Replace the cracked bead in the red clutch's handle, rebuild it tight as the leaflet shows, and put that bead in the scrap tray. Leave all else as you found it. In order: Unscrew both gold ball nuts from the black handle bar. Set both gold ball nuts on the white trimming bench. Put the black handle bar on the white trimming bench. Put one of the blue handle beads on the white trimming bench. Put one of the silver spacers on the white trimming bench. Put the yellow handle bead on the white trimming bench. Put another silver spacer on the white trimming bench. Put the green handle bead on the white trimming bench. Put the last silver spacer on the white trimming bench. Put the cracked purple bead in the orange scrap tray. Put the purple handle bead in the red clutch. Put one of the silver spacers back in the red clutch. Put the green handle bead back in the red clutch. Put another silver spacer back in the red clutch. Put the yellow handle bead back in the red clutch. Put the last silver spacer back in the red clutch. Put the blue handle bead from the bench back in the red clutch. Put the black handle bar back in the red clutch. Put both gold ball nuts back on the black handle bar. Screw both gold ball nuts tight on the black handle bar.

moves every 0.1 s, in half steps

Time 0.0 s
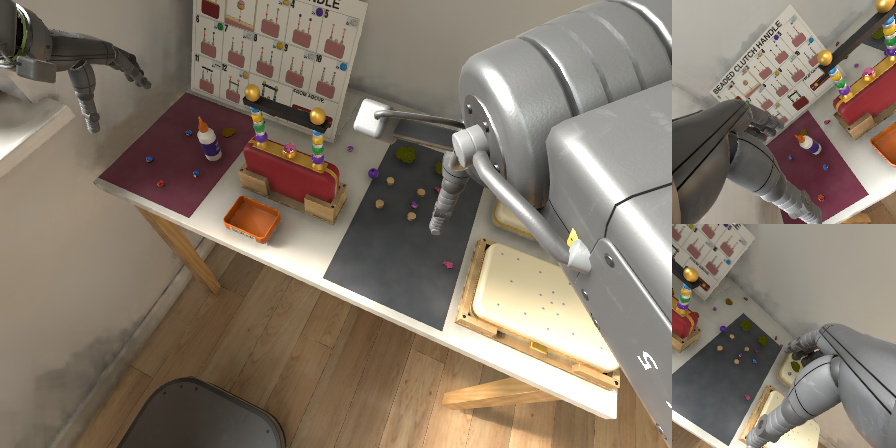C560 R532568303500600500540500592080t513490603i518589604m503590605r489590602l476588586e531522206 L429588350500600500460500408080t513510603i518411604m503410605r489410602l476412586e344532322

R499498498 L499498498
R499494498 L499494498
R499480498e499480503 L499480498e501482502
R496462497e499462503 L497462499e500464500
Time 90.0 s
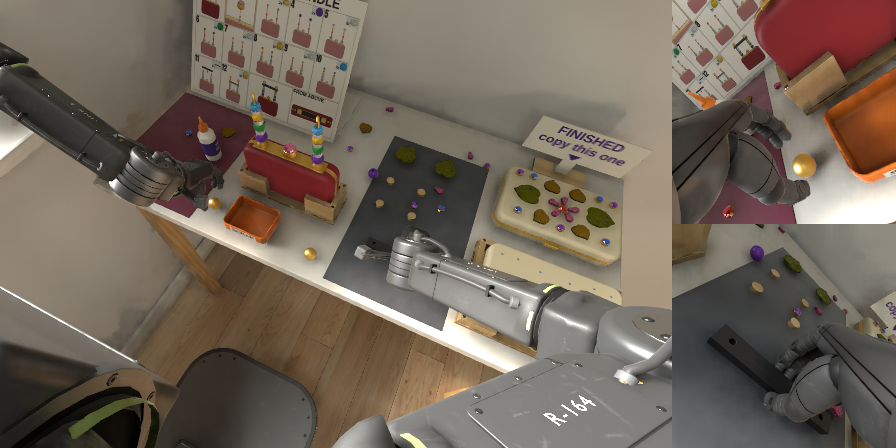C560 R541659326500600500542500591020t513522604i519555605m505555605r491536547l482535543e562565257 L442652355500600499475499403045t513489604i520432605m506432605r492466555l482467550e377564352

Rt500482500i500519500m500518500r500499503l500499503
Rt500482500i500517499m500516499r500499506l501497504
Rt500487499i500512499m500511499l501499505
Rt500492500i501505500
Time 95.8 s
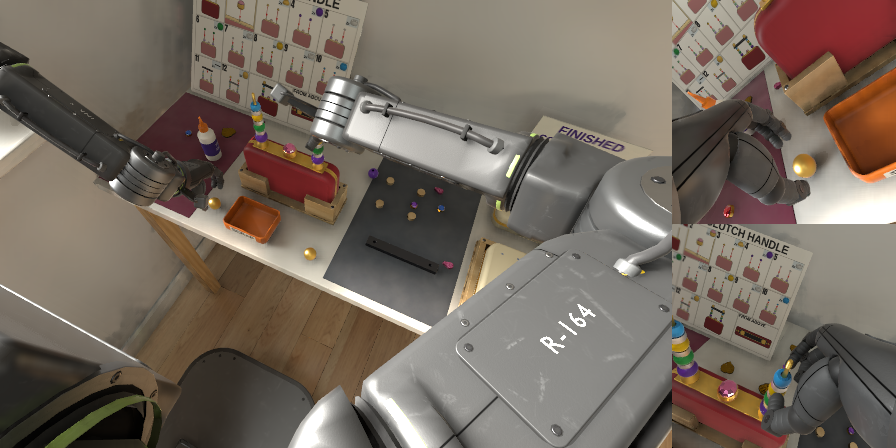C560 R497609359462591518542500591017t514518591i514560591m505537563r492534556l482533550e555550277 L442652356500600499475499403045t513489604i520432605m506432605r492466555l482467550e377564352

Rt500506500i500497500
Rt500503499i500498499m500500499r500500499
Rt500499500i500496500
Rt501500500
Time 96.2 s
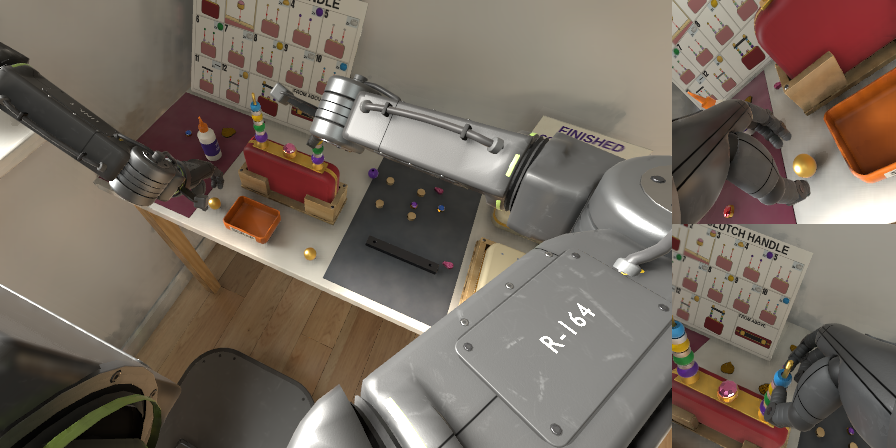C560 R497609359462591518542500591009t514524590i515555591m505537562r492534555l482533550e555550277 L442652356500600499475499403045t513489604i520432605m506432605r492466555l482467550e377564352

Rt501502501
Rt500504500i500497500m500500501
hold
R499498498t500500499i500498499
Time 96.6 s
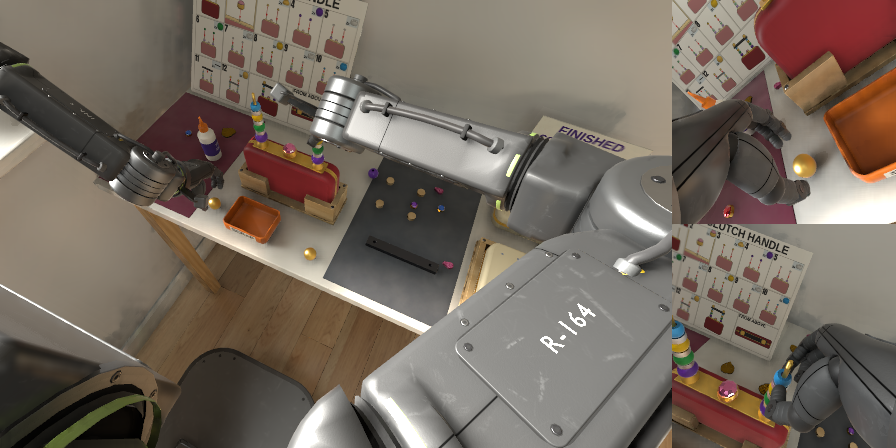C560 R497609359462591518542500591005t514526591i515552592m505536562r492534555l482533550e555550277 L442652356500600499475499403045t513489604i520432605m506432605r492466555l482467550e377564352

R499488498t501503498i501495497m500500498r500500499l501500499
R499478498t501506497i502492496m500500497r500500497l501500498
R498466497t501507497
R499458498t501508497i501493497m500500497l501500498
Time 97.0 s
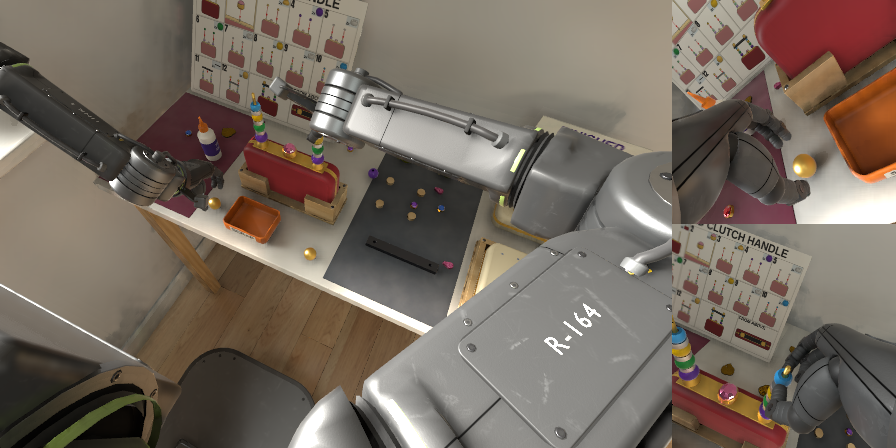C560 R497606359462591518542500591004t515526590i516550591m505536560r492534553l482533548e556548277 L442652356500600499475499403045t513489604i520432605m506432605r492466555l482467550e377564352

R499452498i501493497r500500498l500500498
R503454496m500500497r500500498
R512472484m500500497r500500498l500500498e511480483
R525500470e518496470
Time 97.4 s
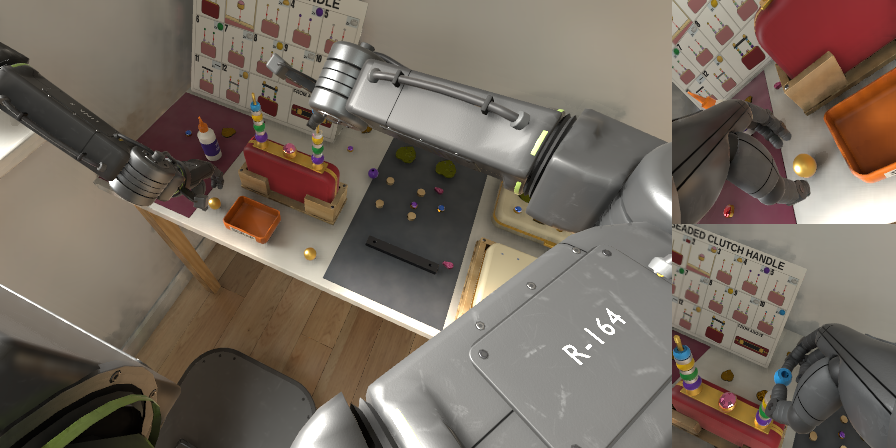C560 R498599358462591518542500591004t515527590i516550591m505536556r492533551l482533546e557544275 L442652356500600499475499403045t513489604i520432605m506432605r492466555l482467550e377564352

R528540452m500500498r500500498l500501498e523518460 Le500500500
R525574438e523540455
R520596432m500501498r500501498
R516606430
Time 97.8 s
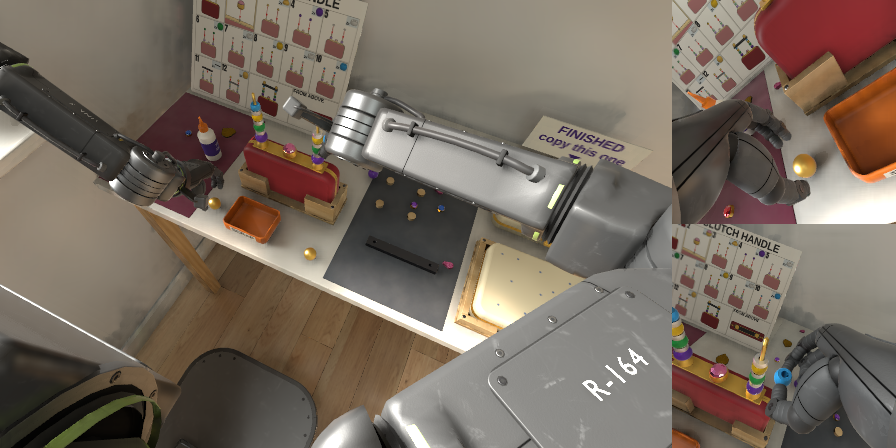C560 R502607351462591518542500591004t515527590i516550591m505536555r492533549l482534544e560550268 L442652356500600499475499403045t513489604i520432605m506432605r492466555l482467550e377564352

R515608428500498500500
R515608428
R515608428r500501499l500501499e507558450
R515606428e502556453
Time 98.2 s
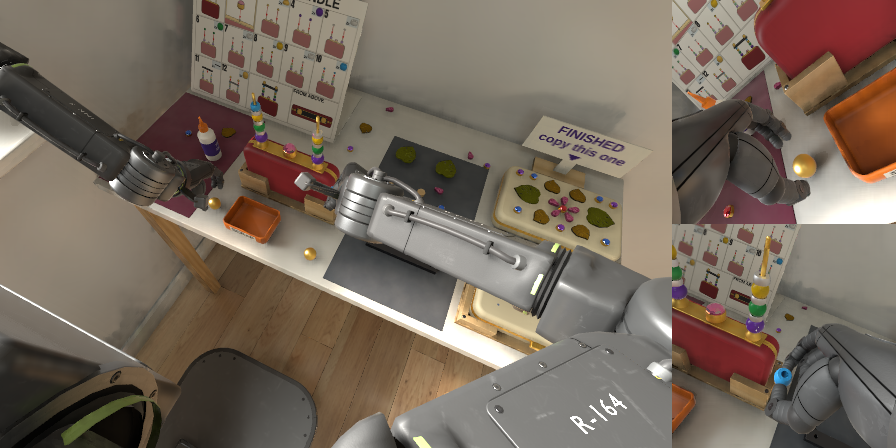C560 R505628337461591517542500591004t515527590i516550591m505537553r492534548l482534544e562561259 L442652356500600499475499403045t513489604i520432605m506432605r492466555l482467550e377564352

R516606430e500552454
R514606430e495556455
R513604433r499501499e493554458
R513602440e490552465
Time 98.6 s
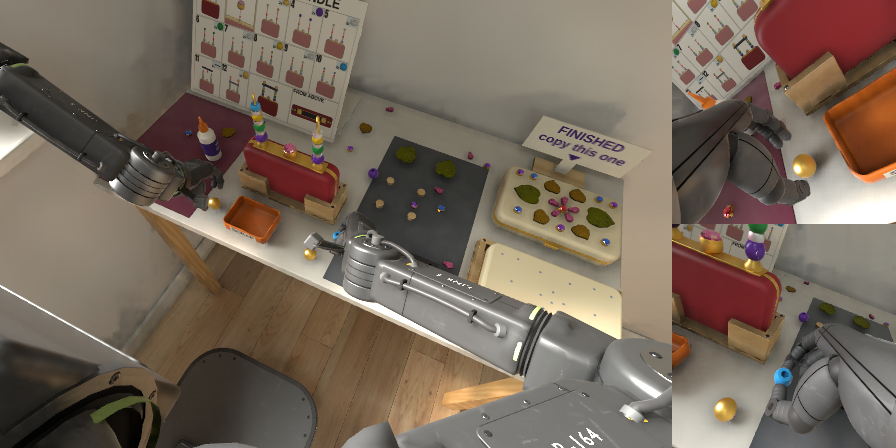C560 R508646326461591517541500591004t515527590i516550591m505537553r492535547l482535543e562570251 L442652355500600499475499403045t513489604i520432605m506432605r492466555l482467550e377564352

R508590457
R504576475
R501556490
R500538496
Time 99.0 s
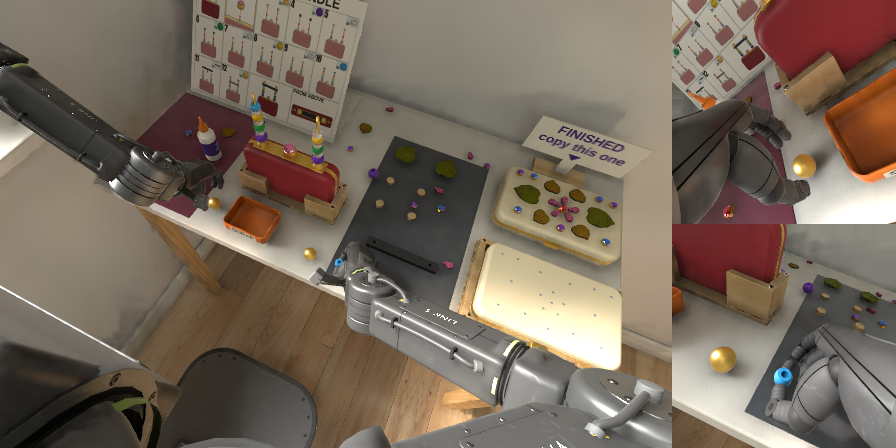C560 R509661320461591517541500591004t515527590i516550591m505537553r491536547l482535543e560578248 L442652355500600499475499403045t513489604i520432605m506432605r492466555l482467550e377564352

R499520498
hold
hold
hold
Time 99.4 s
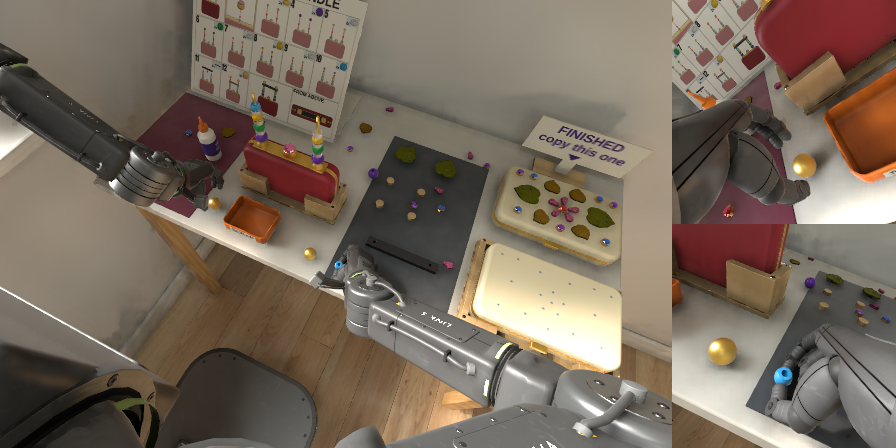C560 R509663320461591518542500591004t515527589i516550591m505537553r491536547l482535543e559579248 L442652355500600499475499403045t513489604i520432605m506432605r492466555l482467550e377564352

Rt501505499i500494498
Rt500502499i500498499
Rt500499500i500501500
Rt500499500
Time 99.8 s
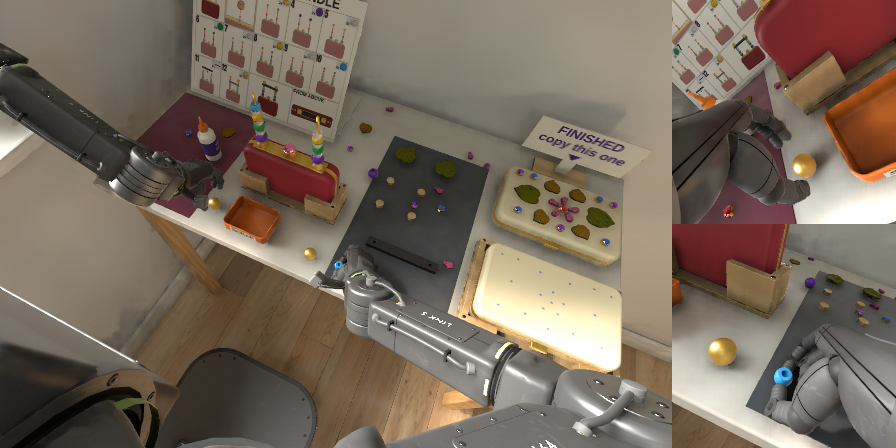C560 R509663320461591518542500591005t515526589i516550591m505537553r491536547l482535543e559579248 L442652355500600499475499403045t513489604i520432605m506432605r492466555l482467550e377564352

R499502498t500498500i500502500
Rt499497501i500503501
Rt499493502i499508501m500500501r500499501l500500501
Rt498490502i498511501m500499505l501498502
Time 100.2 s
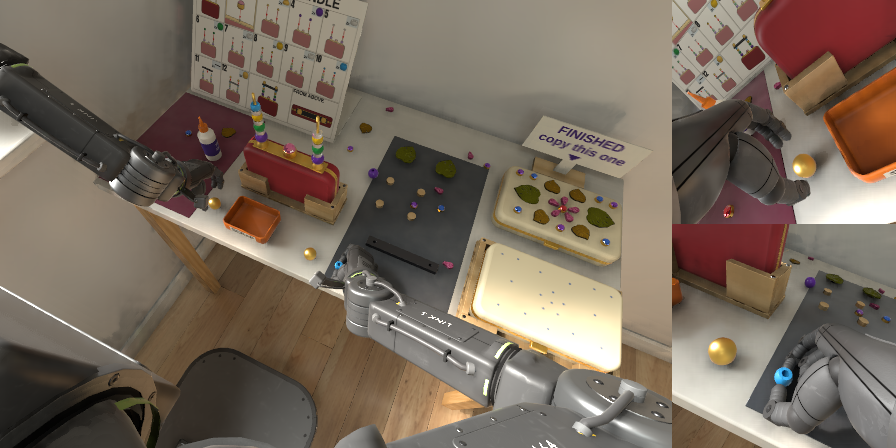C560 R509663320461591518542500591008t515524589i516553590m505537553r491536547l482535543e559579248 L442652355500600499475499403045t513489604i520432605m506432605r492466555l482467550e377564352

Rt498489502i498512501m500500505r500500504l500498504
Rt497490501i497509500m500500505r500499503l500499503
Rt497492501i498506501m500500505r500499506l500500502
Rt498498501i499500501r500499505l501500504
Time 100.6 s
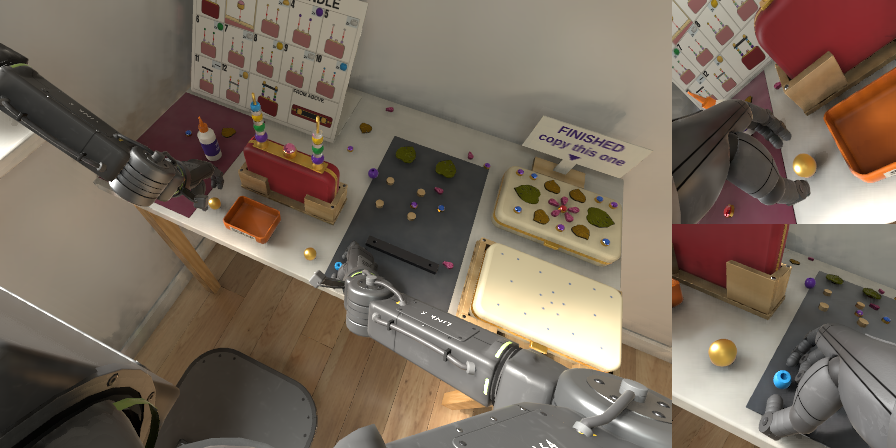C560 R509663321461591518542500591023t514515590i514564590m505537560r491534551l481533547e559579248 L442652355500600499475499403045t513489604i520432605m506432605r492466555l482467550e377564352

Rt499504500i500494500m500500501r500500503l501500502
Rt499508499i501491499m500500497r500501498l501501499
R501500497t499509498i501491498m500500497l501500498
R500480500t500508499m500500497l501500498
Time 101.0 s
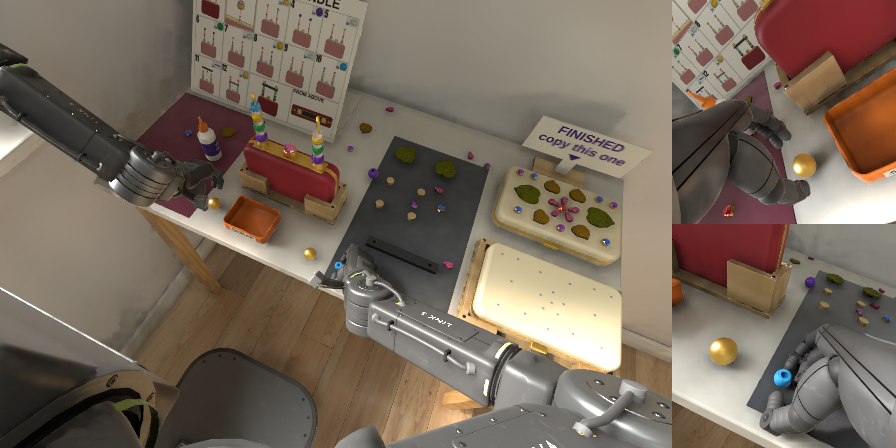C560 R509663320461591517542500591013t515520589i515556590m505537559r491535552l482534547e559579248 L442652355500600499475499403045t513489604i520432605m506432605r492466555l482467550e377564352

R500454504t499497502i499505502m500500503r500499503l500500501
R496428521r500499503l500500503e515458515
R493410541e516448528
R490402560t500498500r500500501e511444544
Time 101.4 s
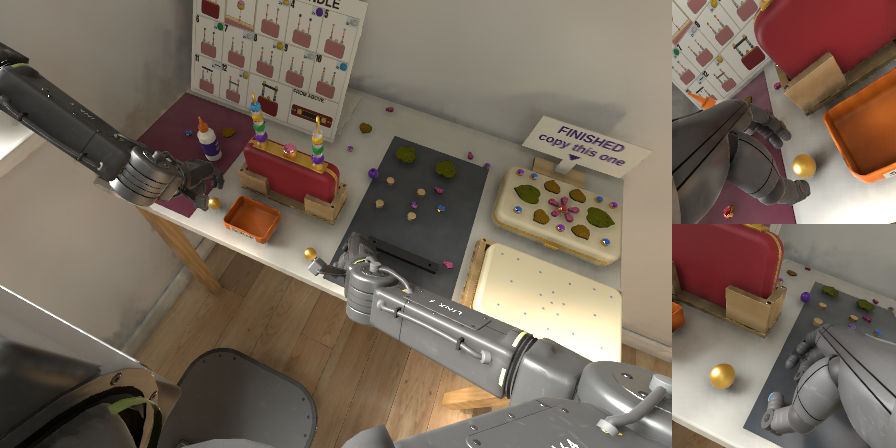C560 R508653323461591518542500591018t514518591i514560592m505537562r492534555l482533549e561574249 L442652355500600499475499403045t513489604i520432605m506432605r492466555l482467550e377564352

R490398569e506444552
R489398575e501444556
R487396576e499442556
R487396576e494440558
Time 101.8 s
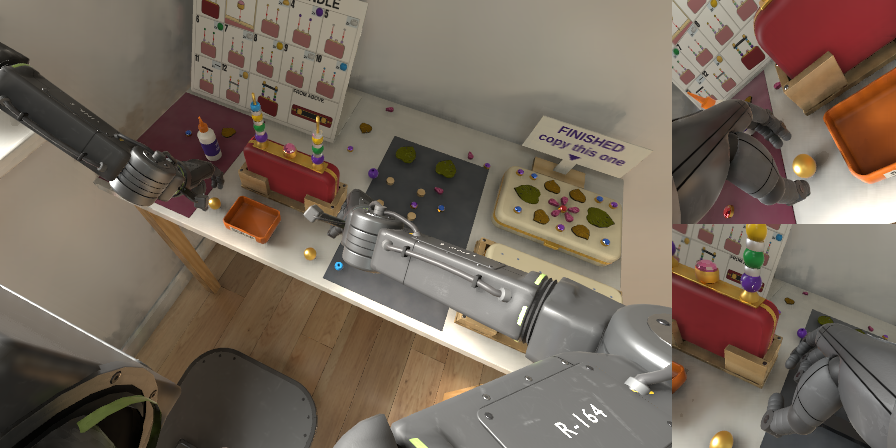C560 R507638334461591517542500591018t514518590i514561592m505537562r492534555l482533550e562564258 L442652356500600499475499403045t513489604i520432605m506432605r492466555l482467550e377564352

R487396576e489440559
R490396577e487440555
R487400576e483440555
R478420567e478452556
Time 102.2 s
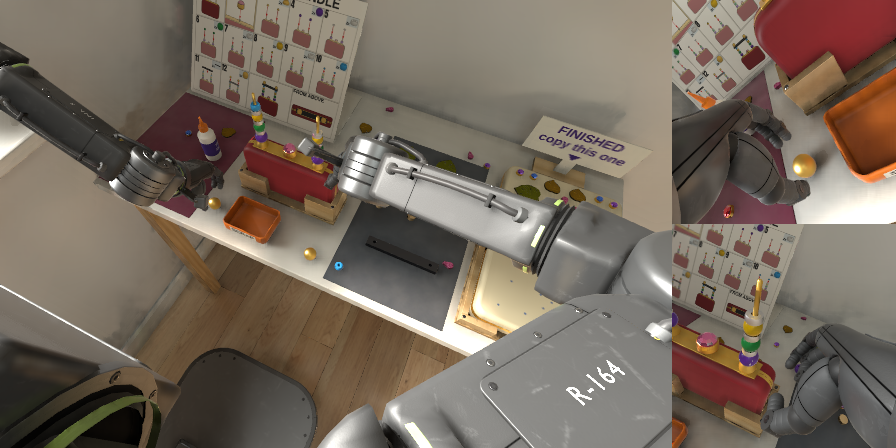C560 R505618350461591517542500591018t514518590i514561592m505537562r492534555l482533550e560553267 L442652356500600499475499403045t513489604i520432605m506432605r492466555l482467550e377564352

R467444555e472470557
R458472539e474486549
R457492526
R468502513
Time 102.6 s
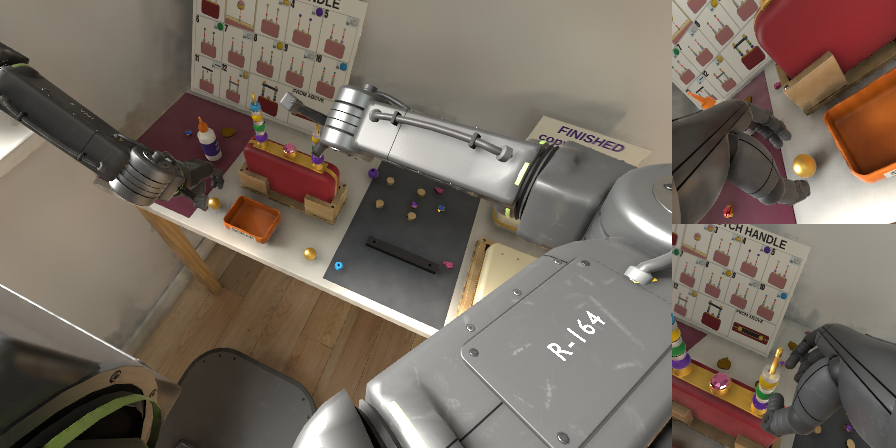C560 R499611358461591517542501591018t514518590i514561592m505537562r492534555l482533550e556549276 L442652356500600499475499403045t513489604i520432605m506432605r492466555l482467550e377564352

hold
hold
hold
hold
Rt501506500i501494500
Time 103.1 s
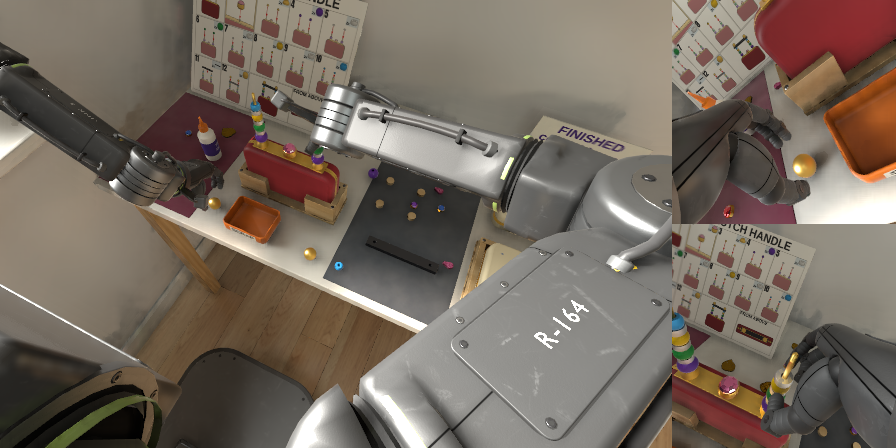C560 R497612359462591517542500591018t514518590i514561592m505537562r492534555l482533550e555550278 L442652355500600499475499403045t513489604i520432605m506432605r492466555l482467550e377564352

R502498499t501511500i501490500
Rt500502499i500498499
Rt500498500i500499500
Rt500499500i500496500
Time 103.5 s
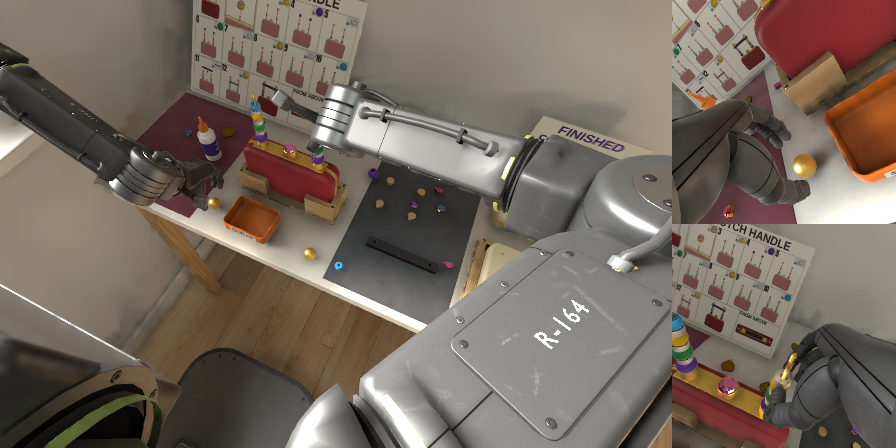C560 R497612359462591517542500591011t514523590i514556591m505537562r492534555l482533550e555550277 L442652356500600499475499403045t513489604i520432605m506432605r492466555l482467550e377564352

Rt500502500i500495500
Rt500504500
Rt500504500
Rt500501499i500498499
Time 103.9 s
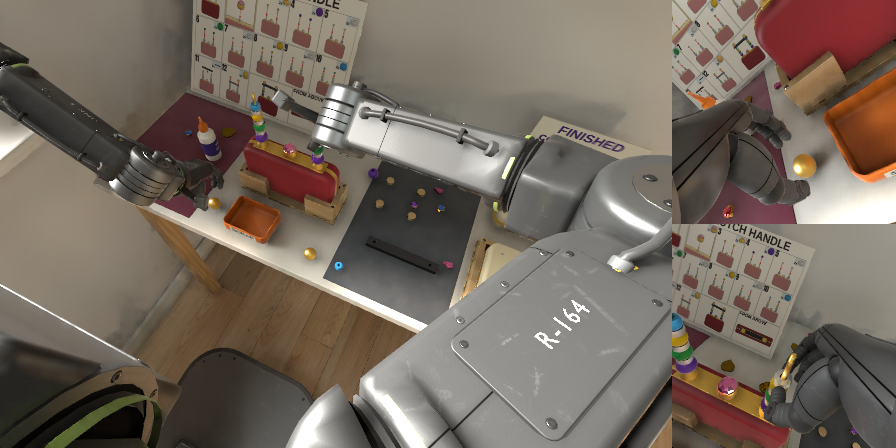C560 R497612359462591517542500591007t514524591i515552592m505537562r492534555l482533550e555550277 L442652356500600499475499403045t513489604i520432605m506432605r492466555l482467550e377564352

R498498497t500504498i501494498m500500498r500500498l500500499
R498488497t501507497i502491496m500500497l500500498
R499476498r500500497
R499458498t501509497i501492496m500500497l501500498
